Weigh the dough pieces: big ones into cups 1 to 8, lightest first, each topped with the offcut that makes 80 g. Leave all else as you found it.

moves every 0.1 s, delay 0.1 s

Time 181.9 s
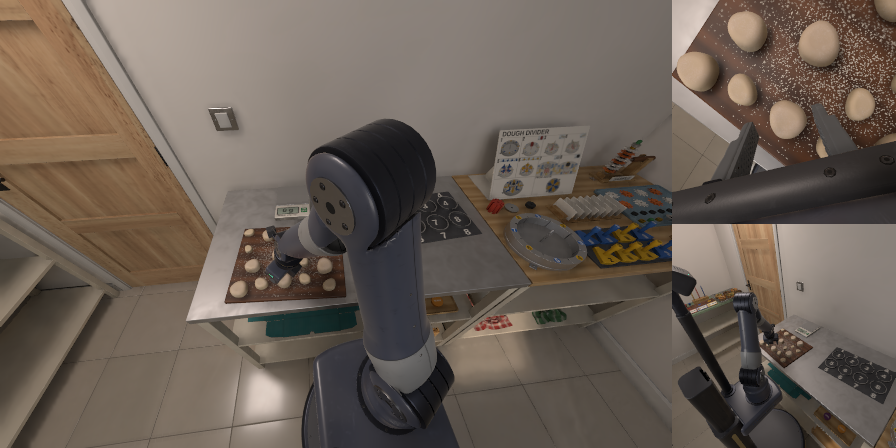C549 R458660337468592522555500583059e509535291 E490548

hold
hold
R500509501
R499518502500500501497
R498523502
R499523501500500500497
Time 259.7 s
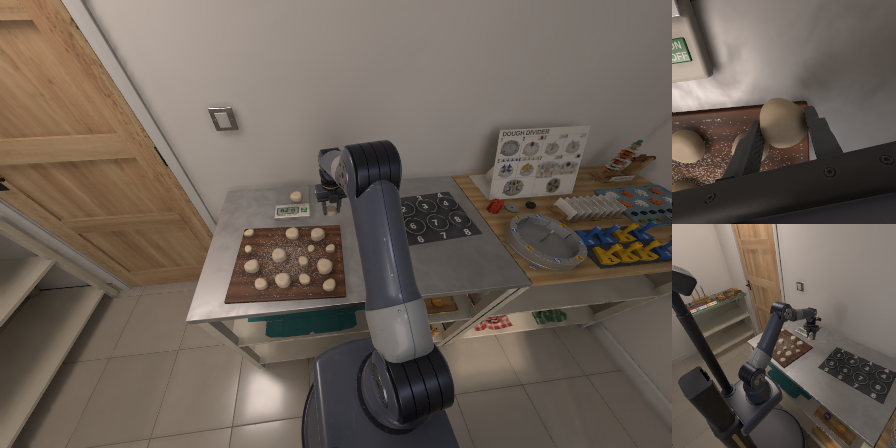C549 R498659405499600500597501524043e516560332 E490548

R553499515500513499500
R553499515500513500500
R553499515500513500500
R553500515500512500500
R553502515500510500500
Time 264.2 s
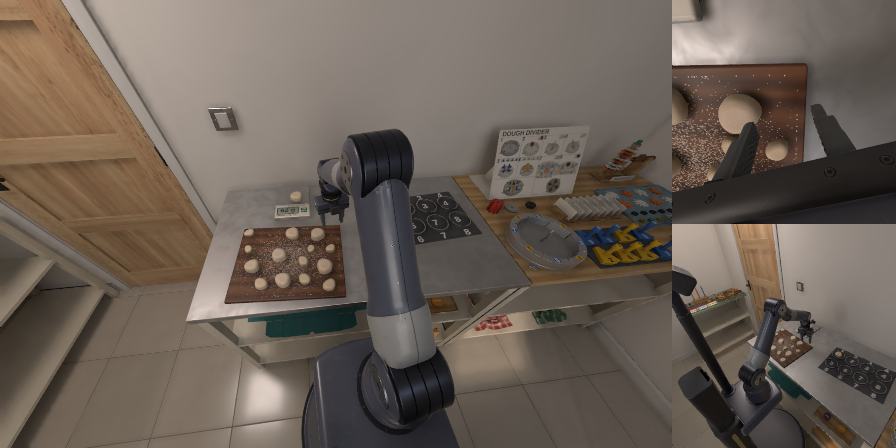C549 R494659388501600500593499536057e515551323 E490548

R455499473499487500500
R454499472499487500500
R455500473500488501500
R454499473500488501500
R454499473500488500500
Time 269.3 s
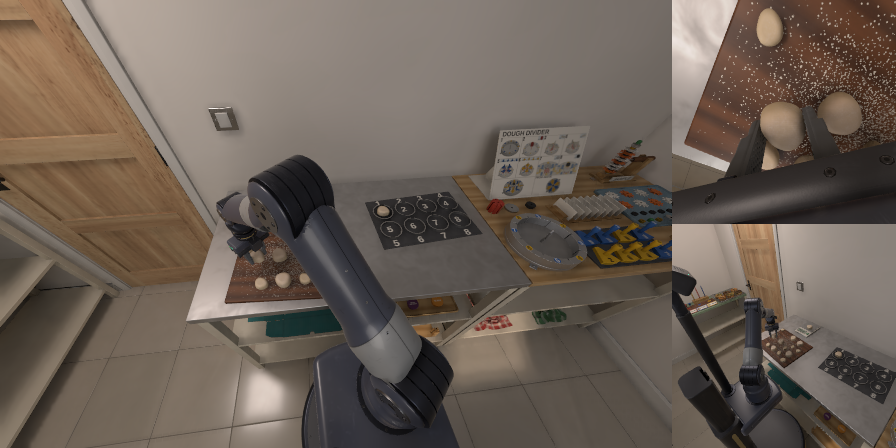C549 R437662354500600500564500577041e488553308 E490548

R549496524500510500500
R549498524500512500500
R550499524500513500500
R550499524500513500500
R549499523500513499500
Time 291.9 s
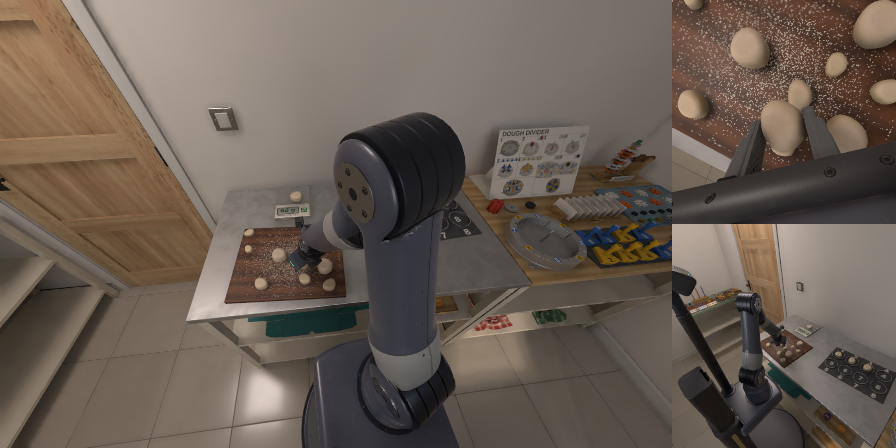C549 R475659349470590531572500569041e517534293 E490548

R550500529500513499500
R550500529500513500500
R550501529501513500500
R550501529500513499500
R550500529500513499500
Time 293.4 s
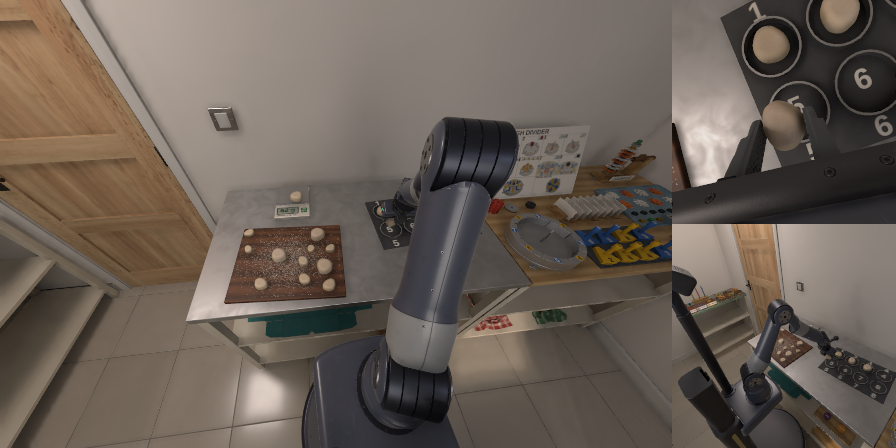C549 R555659396498591542600500504041e545544315 E490548

R549499527501513500500
R549499527500513499500
R549499526500514499500
R549499526501514499500
R549499526501513500500
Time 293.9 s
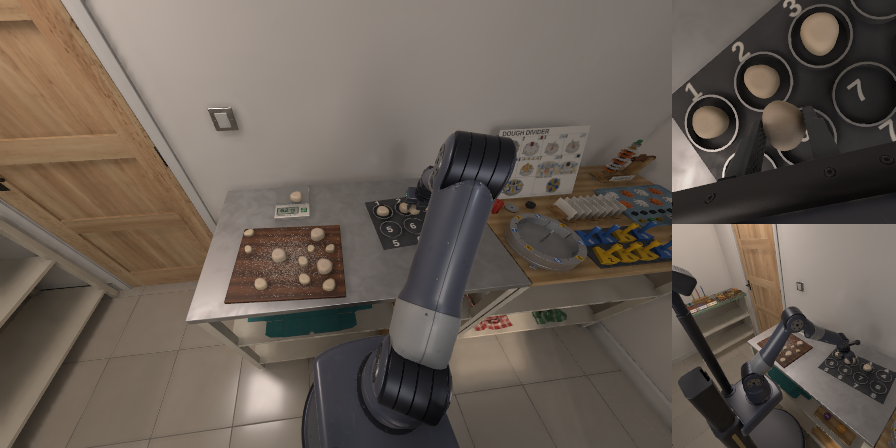C549 R581659412509591541598500479041e555553324 E490548

R548499526500512500500
R549499527500512499500
R548499527501510499500
R547501526501508500500
R544505525500505500500
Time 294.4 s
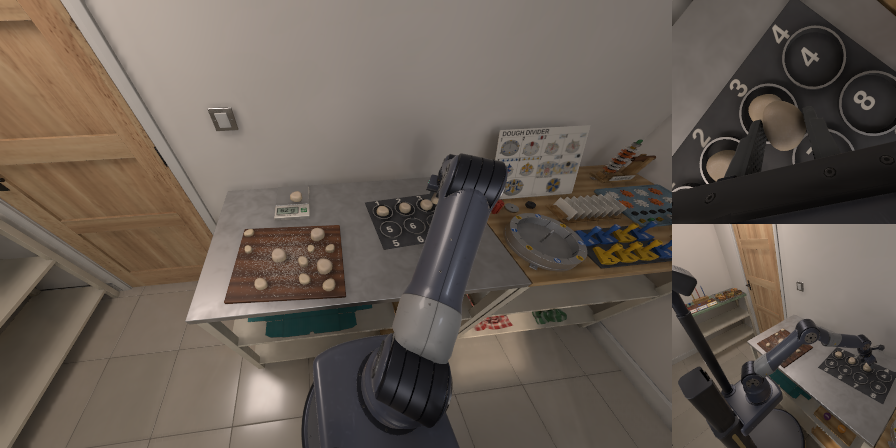C549 R608659427518591538591500458041e566570334 E490548

R539510523500503499500
R528514516
R516516509
R506509504
R502501501
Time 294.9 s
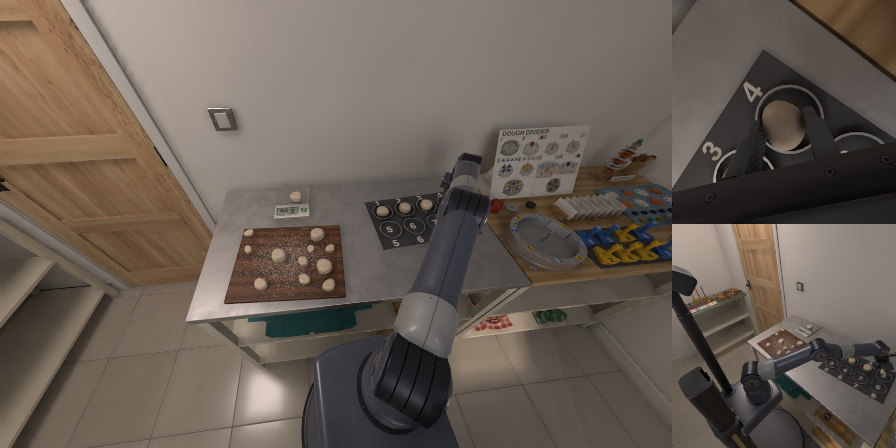C549 R626666437520591536588500453041e575597342 E490548

hold
R500498499501500500500
hold
R499498499
hold
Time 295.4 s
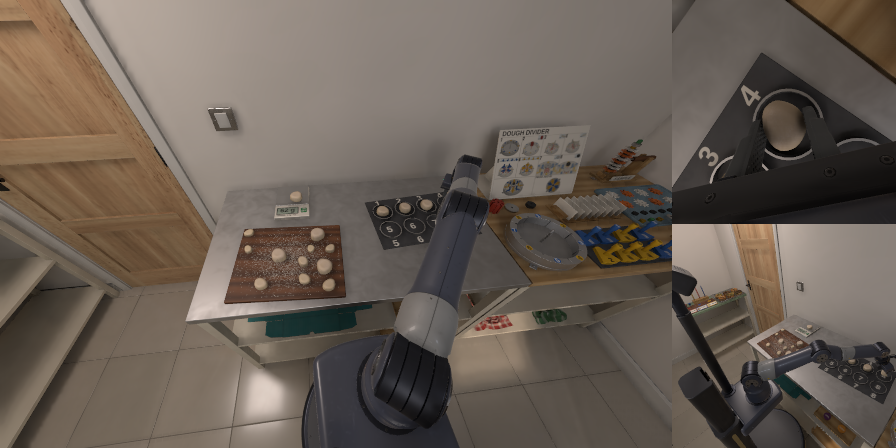C549 R626667438520591537588500453041e576598342 E490548

R499500499
R500509499
R500518499
R500519499
R499514499
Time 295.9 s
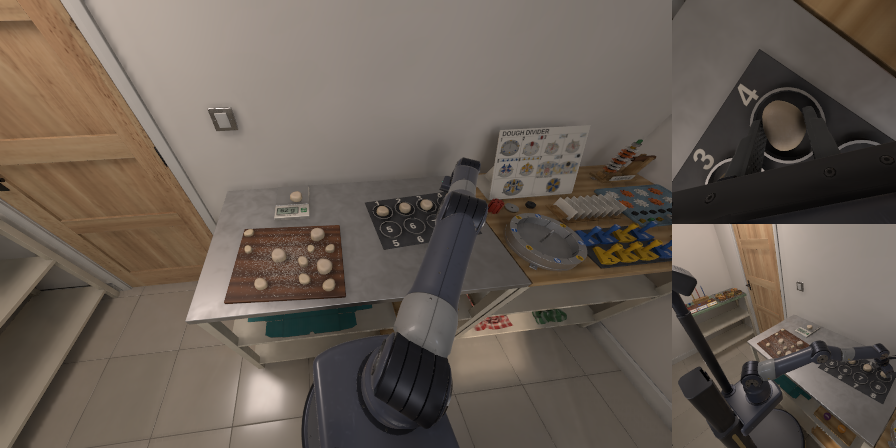C549 R626671438520591537588500453041e576600343 E490548

R499508499
R499504499500500500509
hold
hold
hold
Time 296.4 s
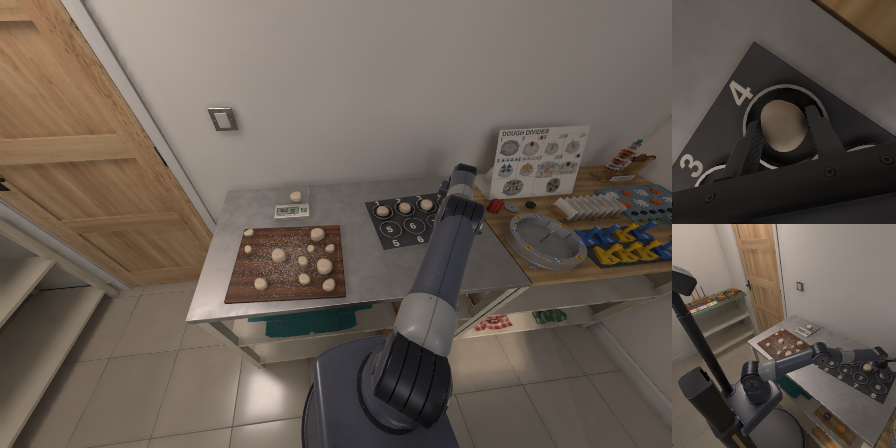C549 R626676438520591537588500453050e576602343 E490548

hold
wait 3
R499498497
R498498497
hold
hold
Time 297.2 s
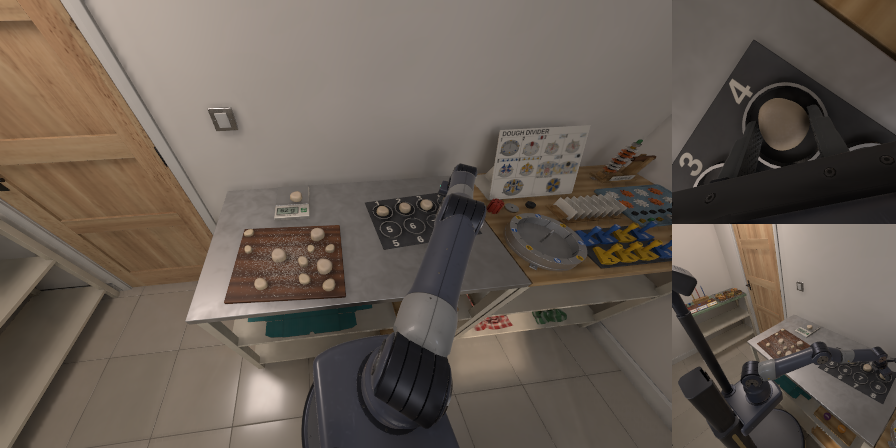C549 R626676437520591537588500453050e576601343 E490548

hold
R499484499
R496470499500500500511
R484461499500499500500
R471461499500498500500
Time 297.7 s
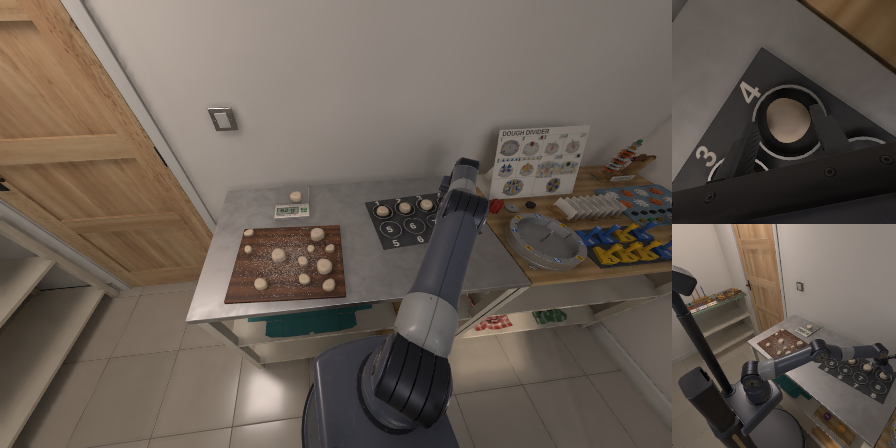C549 R624668437520591537588500453060e575597342 E490548

R458467500500496500500
R450480499499494500500
R446489499498492500500
R445494499499490500500
R444497500499490500500
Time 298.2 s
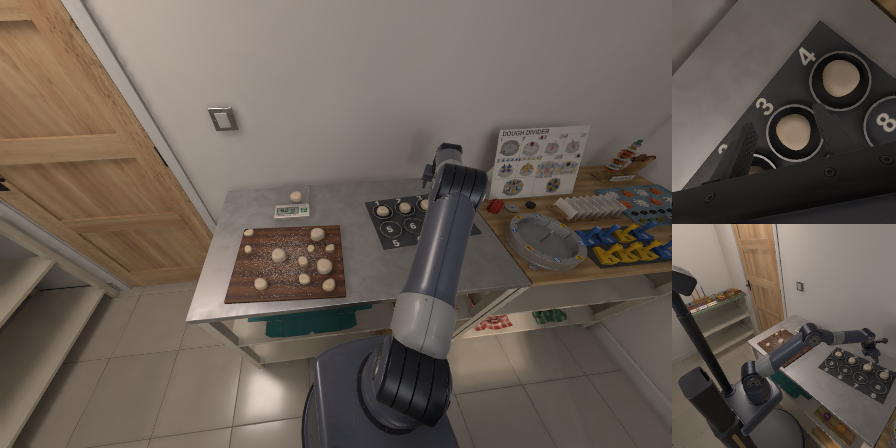C549 R600655437516591538593499463061e564577340 E490548

R444498500499490500500
R443499500499490501500
R444499499499490501500
R444499499498490500500
R444499500499490500500
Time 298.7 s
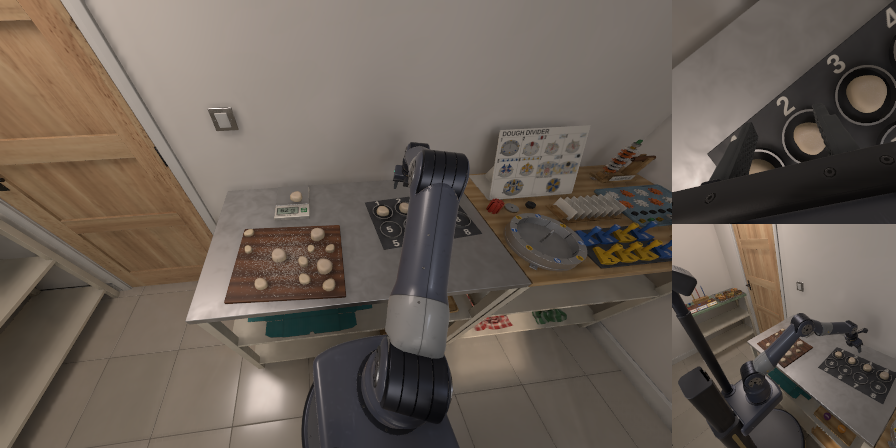C549 R569655437508592539598499481061e550568338 E490548

R444500499499490500500
R445499499499490500500
R445499499499490501500
R444499499498490501500
R445499499498490500500
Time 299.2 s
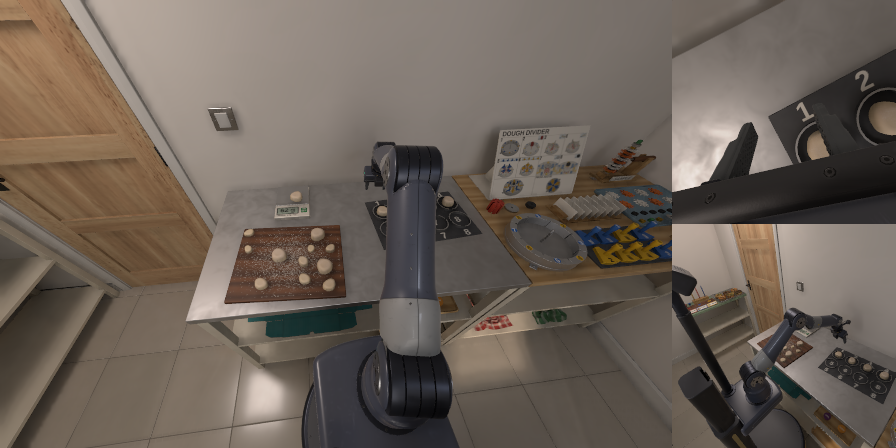C549 R535655437500593537600499502061e535565338 E490548

R445500500499490500500
R445499499499490501500
R445499499499491501500
R445499499499491500500
R445500499499490500500
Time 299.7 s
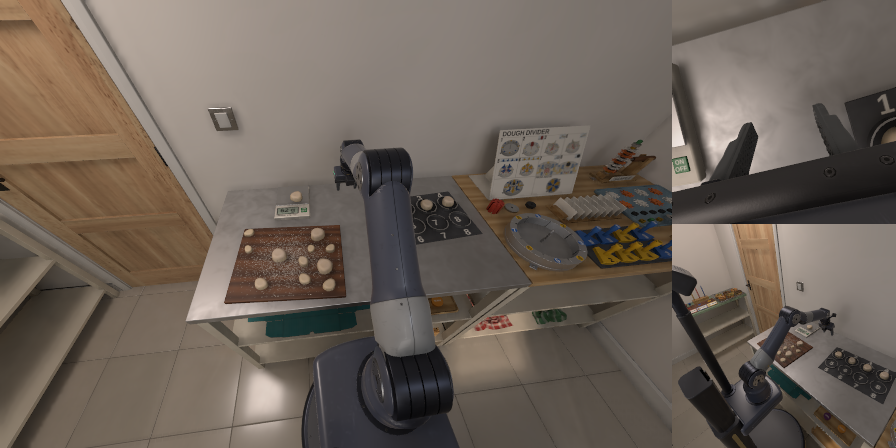C549 R508655437495594535598499518061e524567339 E490548

R445499500499490501500
R445499499499490501500
R445499499499491500500
R446499499499492500500
R449499499500494501500
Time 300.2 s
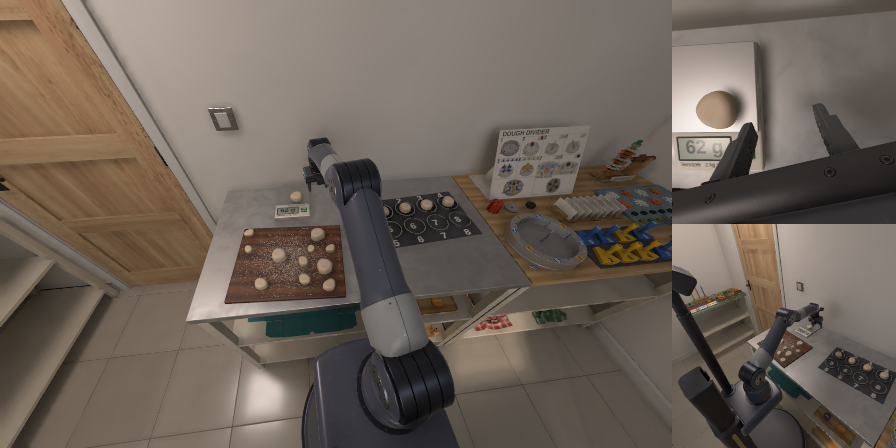C549 R477655437489595531593499536061e511575341 E490548

R453499499500496501500
R463499499500497500500
R473500499
R487499499
R497499500
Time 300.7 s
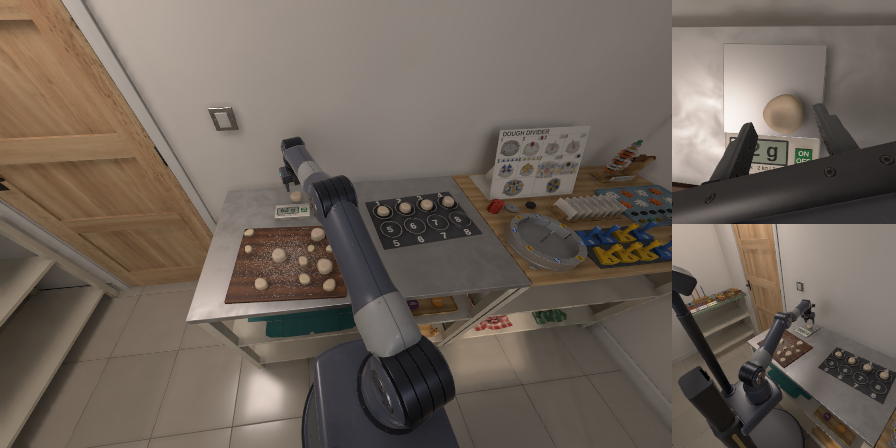C549 R456655436487595530591500542061e500587342 E490548

hold
R501499499
R501500499
R500508499
R499518499500500500497
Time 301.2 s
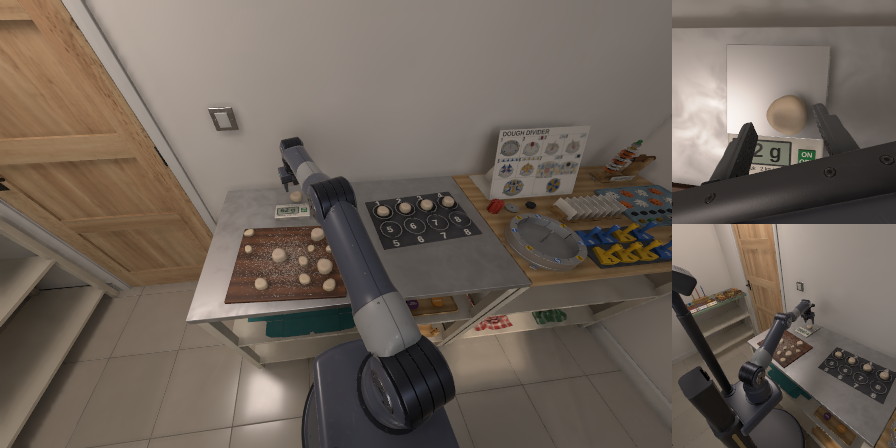C549 R456656436487594530591500541061e499588343 E490548

R499523499
R500523500500500500497
R501519499500500500497
R501513499
R501506499500500501497
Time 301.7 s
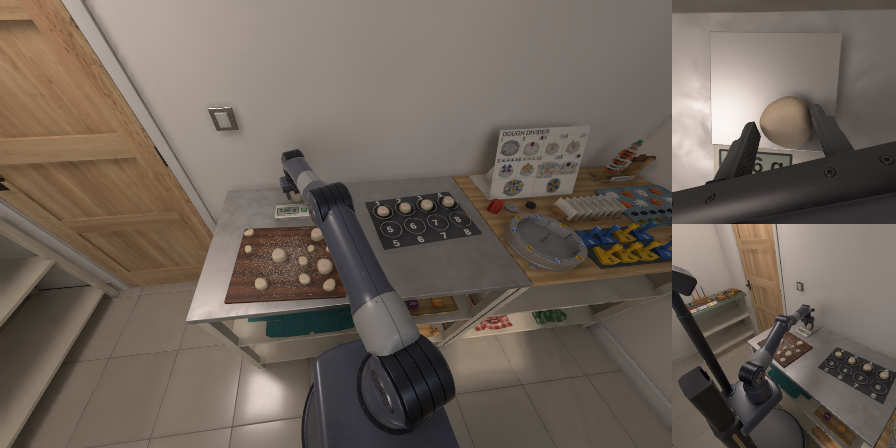C549 R455668436487595530591500541055e498593344 E490548

R501502499
R501500499500500500497
hold
R501500499500500500497
R501500499500500500497
